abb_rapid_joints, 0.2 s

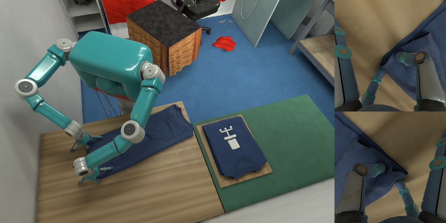R joints 94 23 -104 89 -86 60 35, 427 -35 15, 1 -1 -100, -67 -74 0, 30, tips 0 -21 123, 93 0 111, 0 22 124, -92 0 112. L joints 79 22 -82 51 -92 75 -89, 576 119 15, 0 0 -100, -68 -73 0, 30, tips 0 22 123, 93 0 112, 0 -22 123, -96 0 109. Torso joints 412. Base. Camera 643 575 1132, -47 -18 -86, -35 94 0
T_ROB_R: MoveAbsJ [93.9,23.2,-103.8,89.1,-86.2,59.8,34.8], vmax, fine, tool0;
T_ROB_R: g_MoveTo 29.5;
T_ROB_R: Set_thumb [0.0,-21.2,123.4];
T_ROB_R: Set_index [93.2,0.0,111.2];
T_ROB_R: Set_middle [0.0,21.8,123.6];
T_ROB_R: Set_ring [-92.1,0.0,112.1];
T_ROB_L: MoveAbsJ [79.3,22.4,-81.7,51.3,-92.0,75.1,-88.9], vmax, fine, tool0;
T_ROB_L: g_MoveTo 29.9;
T_ROB_L: Set_thumb [0.0,21.8,122.6];
T_ROB_L: Set_index [92.7,0.0,111.6];
T_ROB_L: Set_middle [0.0,-21.5,123.2];
T_ROB_L: Set_ring [-95.8,0.0,109.0];
Set_torso [412.4];
Set_base [0.0,0.0,0.0];

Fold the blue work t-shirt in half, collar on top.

T_ROB_R: MoveAbsJ [93.8,22.4,-104.0,88.1,-85.7,60.6,34.5], vmax, fine, tool0;
T_ROB_R: g_MoveTo 19.4;
T_ROB_R: Set_thumb [0.0,-15.2,123.4];
T_ROB_R: Set_index [95.8,0.0,108.7];
T_ROB_R: Set_middle [0.0,15.8,123.6];
T_ROB_R: Set_ring [-95.5,0.0,108.8];
T_ROB_L: MoveAbsJ [79.3,22.2,-81.9,51.3,-92.3,75.1,-88.6], vmax, fine, tool0;
T_ROB_L: g_MoveTo 22.2;
T_ROB_L: Set_thumb [0.0,17.8,123.6];
T_ROB_L: Set_index [96.6,0.0,107.8];
T_ROB_L: Set_middle [0.0,-16.5,123.2];
T_ROB_L: Set_ring [-96.7,0.0,108.5];
Set_base [-0.1,0.0,0.0];
